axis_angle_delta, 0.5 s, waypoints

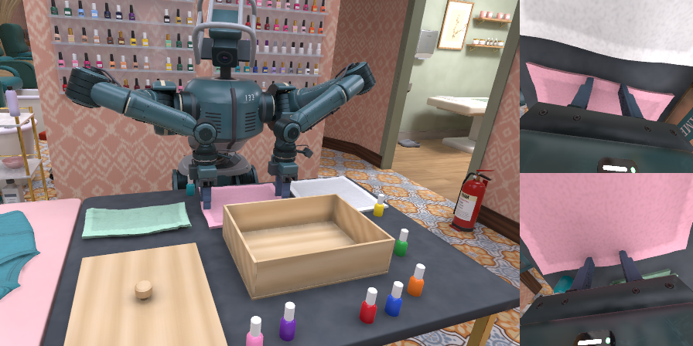R 346 -132 16, 1 0 -100, 100 -5 1, 46. L 362 98 16, 0 1 -100, 100 -6 0, 46. Base. Camera 1228 -307 457, -87 33 -36, 33 94 6

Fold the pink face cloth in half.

right position: 0.0 0.0 -0.3; rotation: -0.47 0.88 0.00 0.4; gripper: 2.7
left position: 0.0 0.0 -0.2; gripper: 2.5
base: 0.0 0.0 0.0
